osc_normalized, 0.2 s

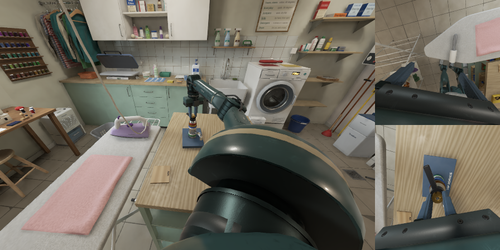R 409 -678 189, 0 0 -100, -58 -81 0, 24. L 436 321 428, 0 0 -100, 0 -100 0, 110. Base. Head -58 33. Camera 76 -76 565, 44 -71 -55, -85 -53 0

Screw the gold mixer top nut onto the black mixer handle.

[0.000, -0.002, -0.001, 0.001, -0.001, -0.597, 0.71, 0.000, 0.000, 0.000, 0.000, 0.000, 0.000, -1.00, 0.000, 0.000, 0.000, 0.000, 0.000]
